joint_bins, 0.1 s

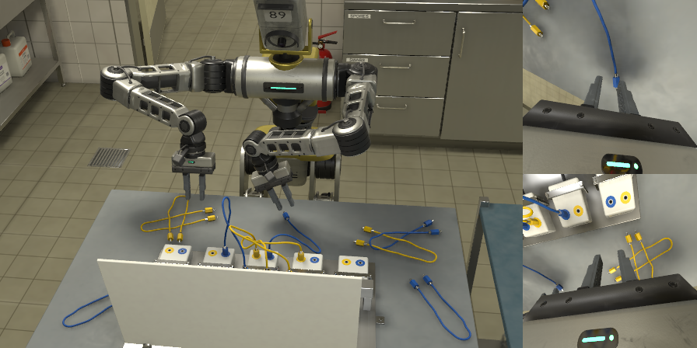R joints 109 58 -109 126 -96 77 67, 401 -214 156, 23 0 -97, 1 -100 0, 28. L joints 89 0 -108 110 -94 97 114, 290 22 61, 9 39 -92, 9 -92 -38, 28. Torso joints 414. Base. Camera 1820 221 1240, -81 -14 -57, -15 99 -4

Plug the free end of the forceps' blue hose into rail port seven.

128 128 128 128 128 128 128 66 133 146 135 143 129 124 138 65 128 128 128 128
